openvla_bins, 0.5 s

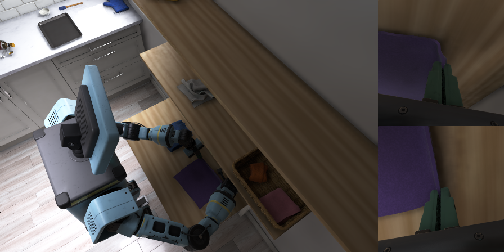R 203 332 1405, 1 16 99, 75 -65 10, 3. L 67 186 1487, 42 59 69, 75 -65 9, 2. Base. Camera 2236, -1 -50 -87

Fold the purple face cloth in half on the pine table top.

121 130 118 136 136 123 2 121 129 119 138 133 123 2 128 128 128
